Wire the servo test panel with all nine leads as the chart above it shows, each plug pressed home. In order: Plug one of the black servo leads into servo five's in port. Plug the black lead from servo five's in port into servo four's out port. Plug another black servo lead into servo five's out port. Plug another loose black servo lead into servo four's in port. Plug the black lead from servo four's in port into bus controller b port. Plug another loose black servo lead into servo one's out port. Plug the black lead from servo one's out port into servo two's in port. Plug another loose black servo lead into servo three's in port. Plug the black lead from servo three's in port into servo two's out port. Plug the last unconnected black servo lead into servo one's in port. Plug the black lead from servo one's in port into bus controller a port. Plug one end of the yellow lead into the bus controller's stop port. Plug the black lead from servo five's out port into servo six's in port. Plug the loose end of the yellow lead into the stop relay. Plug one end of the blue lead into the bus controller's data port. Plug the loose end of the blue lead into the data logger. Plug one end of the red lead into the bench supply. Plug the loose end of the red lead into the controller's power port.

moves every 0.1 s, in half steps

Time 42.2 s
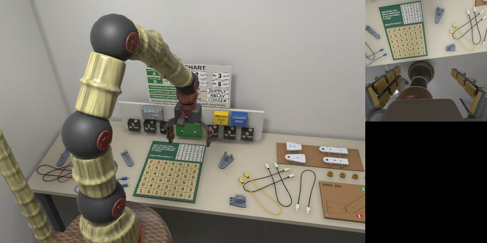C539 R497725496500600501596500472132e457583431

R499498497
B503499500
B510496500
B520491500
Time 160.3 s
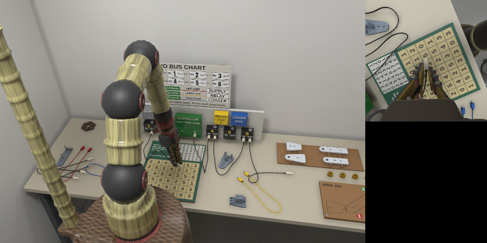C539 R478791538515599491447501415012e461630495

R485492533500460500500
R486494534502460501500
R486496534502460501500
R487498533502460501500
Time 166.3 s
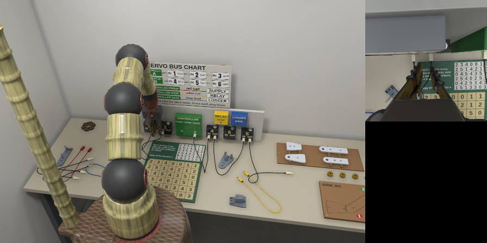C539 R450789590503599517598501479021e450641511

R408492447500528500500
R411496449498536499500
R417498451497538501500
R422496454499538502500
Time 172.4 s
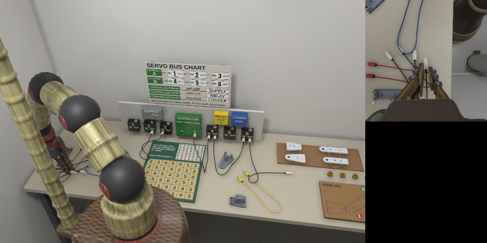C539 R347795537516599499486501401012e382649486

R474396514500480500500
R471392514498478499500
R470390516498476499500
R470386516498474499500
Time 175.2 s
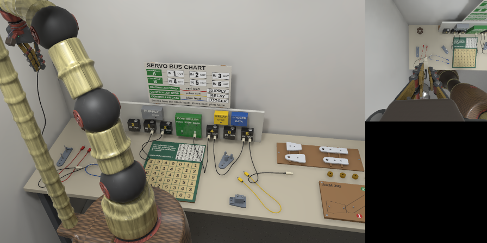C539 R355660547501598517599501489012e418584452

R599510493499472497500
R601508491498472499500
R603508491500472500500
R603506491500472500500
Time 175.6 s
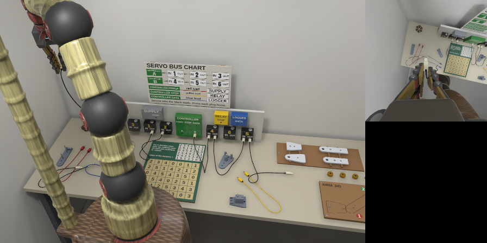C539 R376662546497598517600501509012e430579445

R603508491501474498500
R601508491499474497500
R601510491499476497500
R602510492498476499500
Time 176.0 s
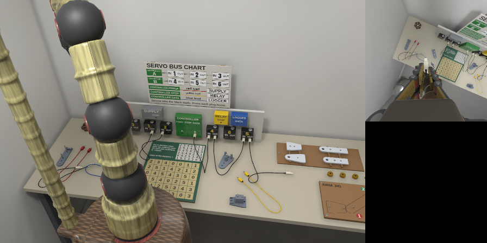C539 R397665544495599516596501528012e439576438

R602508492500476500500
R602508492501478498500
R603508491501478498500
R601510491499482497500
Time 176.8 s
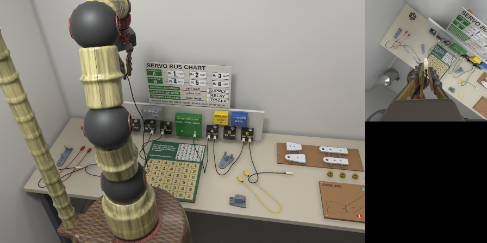C539 R439670543491598515589501546012e449575430

R602508490
R598510492
R589508493
R574506495
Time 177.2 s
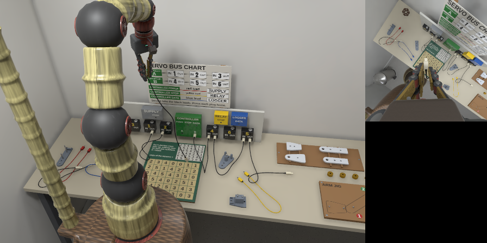C539 R459672542491598515589500546012e452575430

R555504494
R539502496500500500500
R525500495
R517506497
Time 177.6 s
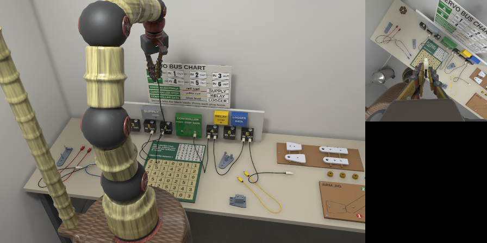C539 R466673541491598515589501546012e453575431

R508528496
R504540498
R501528498
hold
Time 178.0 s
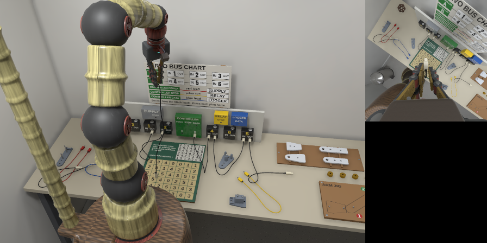C539 R467680542492598515589500546012e454576434

hold
hold
hold
hold
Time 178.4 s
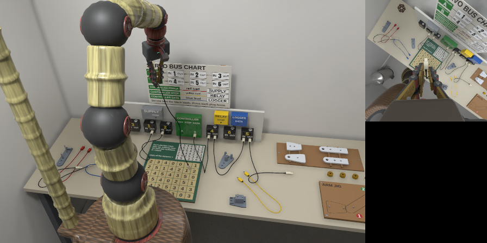C539 R467680541492598515589500546012e454576433

R495540504
R488582511
R474604524
R462592537
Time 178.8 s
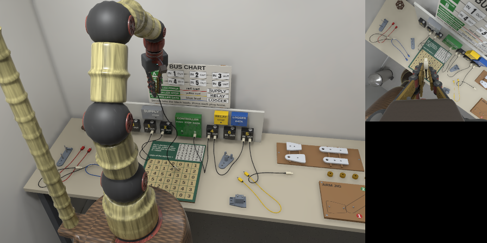C539 R463696545492599515589501546012e454579441

R450578548
R443566555
R438560559503504499500
R437560561503510499500
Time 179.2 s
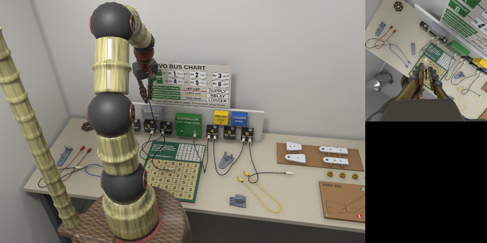C539 R451711558493599514590500545012e452585456

R439562560502516501500
R442566560503522502500
R446572558503526502500
R449574557504526501500
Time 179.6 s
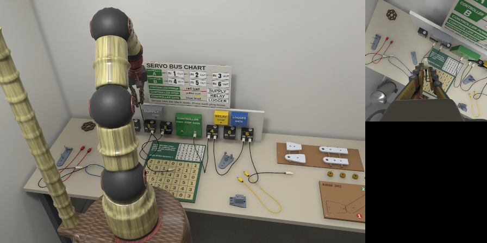C539 R439726570495599515595500530012e447594472

R453576555503528499500
R454578553503530499500
R455582552504530501500
R453582550504528501500
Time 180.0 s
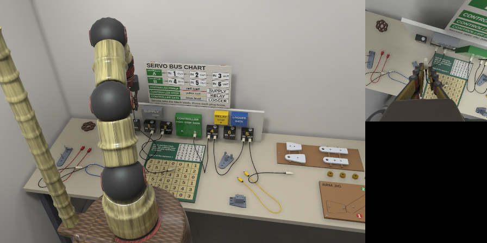C539 R429743582499599517600500510012e441607486

R456584547503528502500
R458586544502528501500
R462592537503528499500
R463594533504526501500
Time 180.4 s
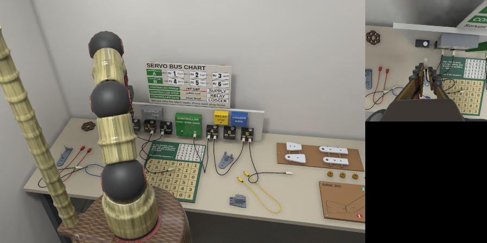C539 R420762591502599516599499490012e434623499

R466594528504520501500
R471592524504516501500
R476588520
R483580518502504501500
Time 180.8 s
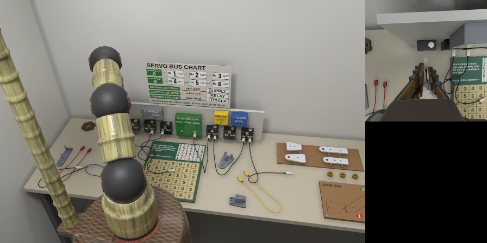C539 R414782596504598517598500481012e429640507

R489568516
R495558514
R498544511
R502532508
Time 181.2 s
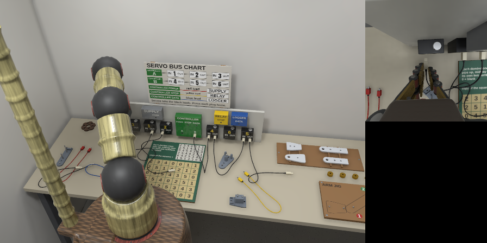C539 R413794600504598517598500480012e427652512

R501520506
R503512502
hold
hold
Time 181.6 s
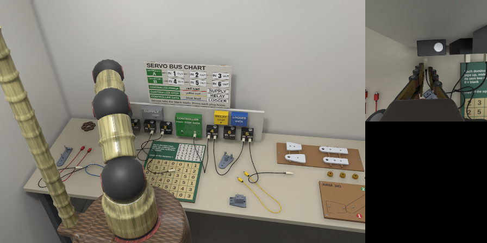C539 R413797600503598517598500480012e428655513

hold
hold
R500498500507496500500
R499498502513494499500
R501498503
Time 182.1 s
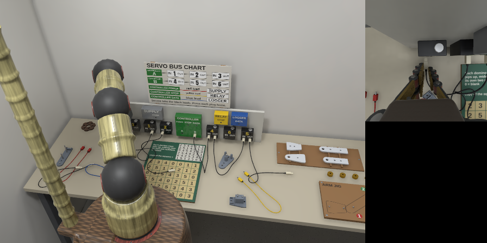C539 R413797601503598520598501482012e427654512

R503496507
R504496512501500498500
R505496513
R504496515
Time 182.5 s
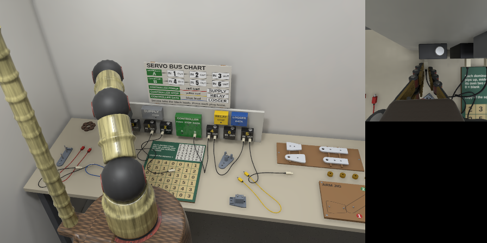C539 R413797603504597523599500483012e427656513

R505496518
R505496518
hold
R503494507
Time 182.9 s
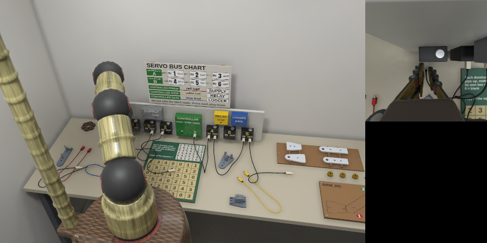C539 R414797604504597522599500483012e428657514

R502494501
hold
R502494501
hold
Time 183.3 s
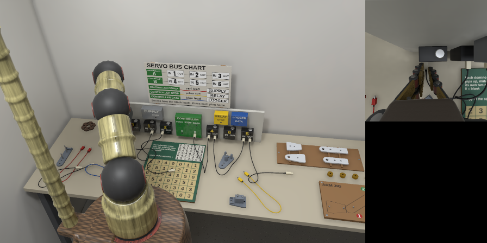C539 R414797604504597523599500483012e427657513

hold
R502494501502500501515
R502494501502500501509
hold
hold
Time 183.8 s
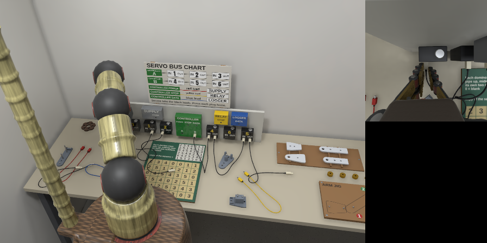C539 R414797604503597523599500483012e428656513

hold
hold
R501482491
R501460481
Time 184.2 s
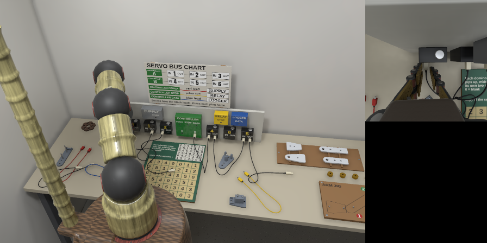C539 R414796604504597523599500483021e428655513

R515446464500506500500
R539450439500518500500
R559468424497530501500
R565484423497536501500
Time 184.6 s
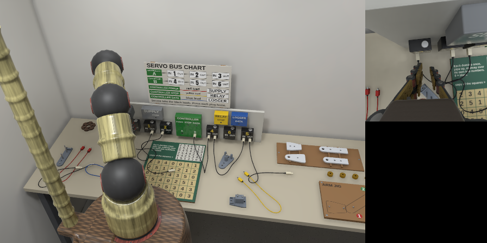C539 R418788596505597523597501475021e431642507

R564494428496538499500
R559498431497540501500
R557498435497540501500
R555498434497540501500
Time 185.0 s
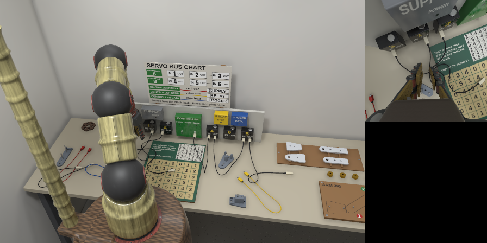C539 R432787580511598519585501447021e435636502

R553496437497540501500
R553496437497540501500
R553498437497540501500
R551498436497540501500
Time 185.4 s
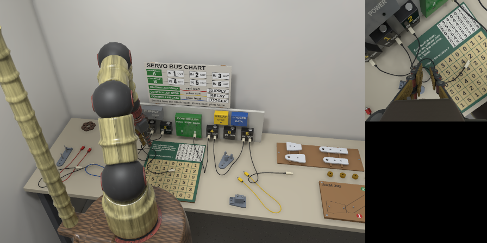C539 R443787567514598514566501425021e440632498

R553496437497540501500
R555496434497540501500
R556500432499538502500
R560506427499538502500
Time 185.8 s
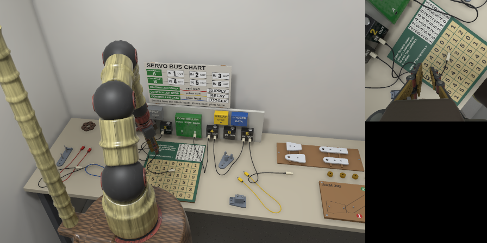C539 R454787553516598509542501409021e446629494

R556512432500536500500
R550522437498532499500
R537528453500522500500
R524528468500512500500
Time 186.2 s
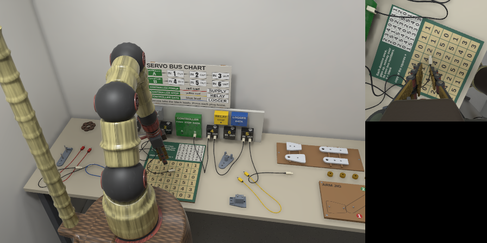C539 R464792541517598505521501402021e452630491

R515522481
R511514488
R506508492
hold
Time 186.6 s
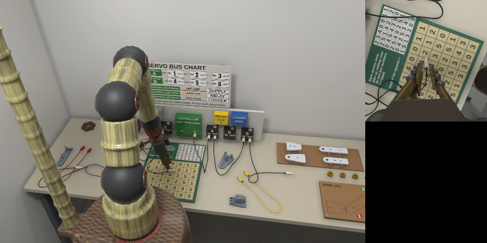C539 R467796538517598504519501402021e453633491

hold
hold
R499514497
R499532497
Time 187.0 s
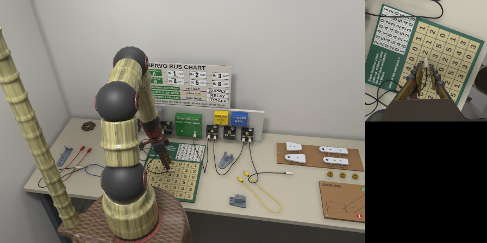C539 R467797538517598504519501402021e453634491

R501538496
R501530498
R502520497
R501512496
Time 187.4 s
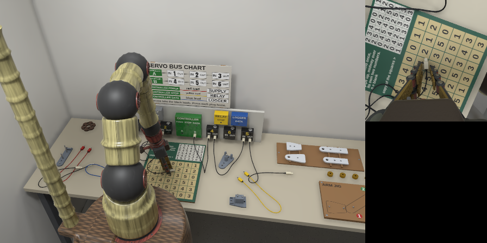C539 R467805538517598504519501402021e453640494

hold
hold
hold
R501500498
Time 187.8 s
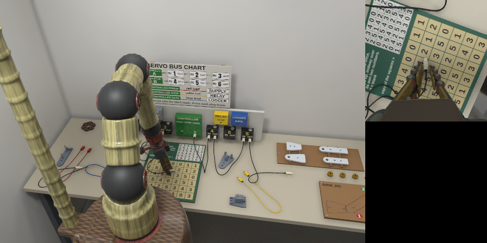C539 R467805538517598504519501402021e453641494

R501500498500500500479
hold
hold
hold
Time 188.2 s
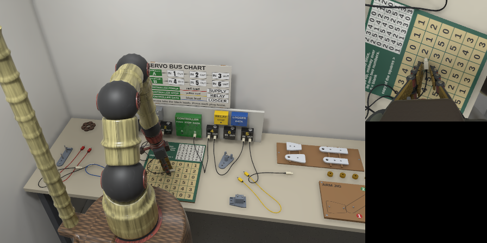C539 R466805538517598504519501402021e453641494

hold
hold
R501498496
hold
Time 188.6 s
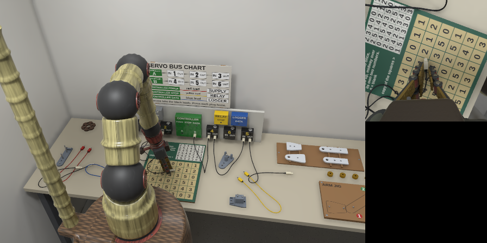C539 R466805538517598504519501402012e453641494

R501494496
R500474500499498502500
R500448510500496500500
R500436524500482500500
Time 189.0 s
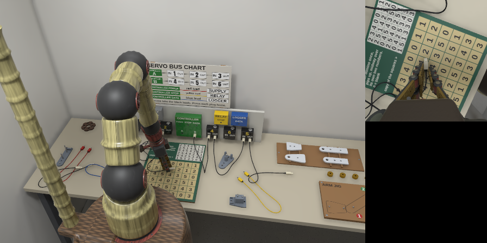C539 R466803539517598504520501402012e453637493

R500440536500470500500
R499456548500462500500
R499472555498460499500
R499486555498460499500
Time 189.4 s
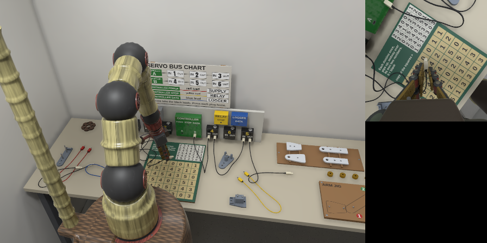C539 R466792548516598508544500410012e453631494

R499490558500460500500
R500494553502460501500
R499496550502462501500
R498496549502462501500
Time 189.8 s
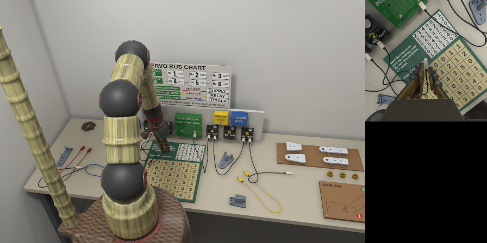C539 R466791560513598512568500426012e454632499

R498496552502460501500
R498498552502460501500
R498498552500460500500
R499500555500460500500
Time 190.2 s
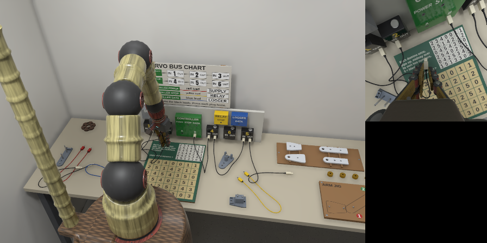C539 R465791572509598515586500448012e455635504

R498500557502460501500
R498504559502462501500
R499508558503464499500
R502512547503474499500
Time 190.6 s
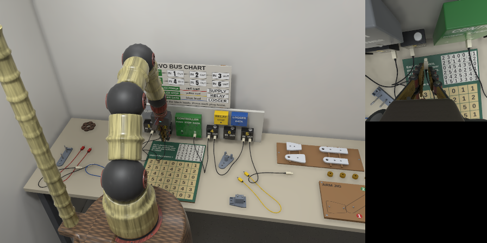C539 R465793584505598517596500474012e457640509

R503514531502486501500
R503512517502494501500
R503508509
hold
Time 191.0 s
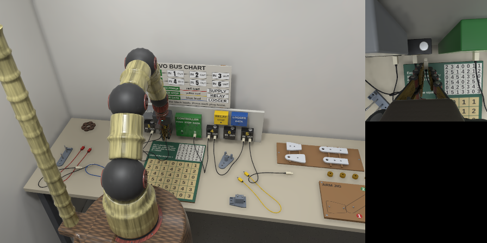C539 R465796590503598518598500480012e458645511

hold
hold
hold
hold
R503498502498498499500
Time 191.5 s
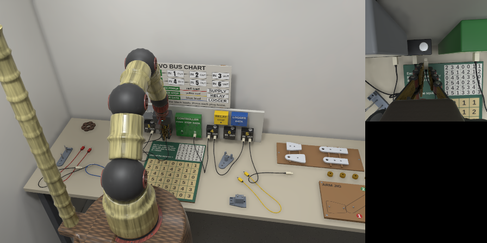C539 R465796590503598518598500480012e458646511

R504498508
R505496511499498502500
R503496509
R503496509
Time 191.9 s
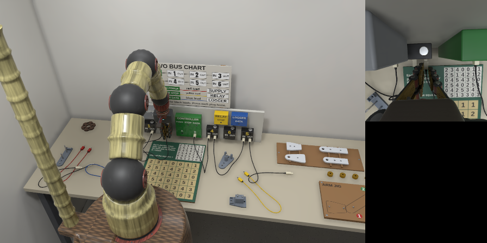C539 R466797592503599517598501482012e458647512

R504496512
R503496517
R505496521
R505496518503500499500
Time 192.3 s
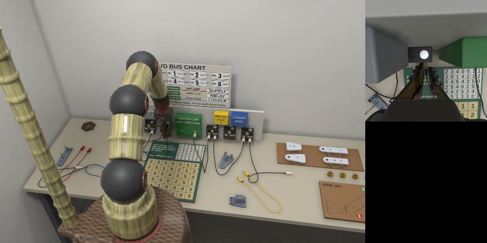C539 R466796594503599516598500482012e458649513

R504496512
R503496507
R502496501
hold
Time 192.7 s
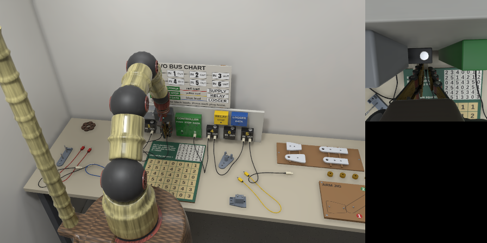C539 R466797594503599516598500482012e458649513

hold
R502496501501500498514
R502496501501500498509
hold
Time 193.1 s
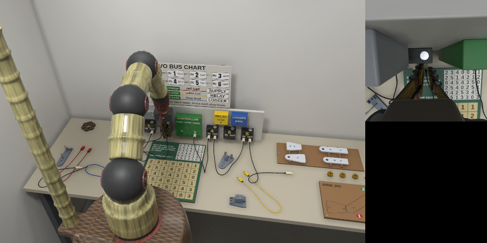C539 R466797594503599516598500482012e458649513

hold
hold
hold
hold
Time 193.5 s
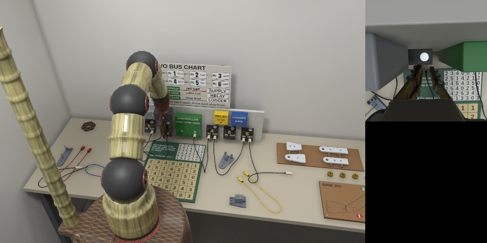C539 R466797595503599517598500482021e458649513

hold
R501490496
R498470489
R488452479
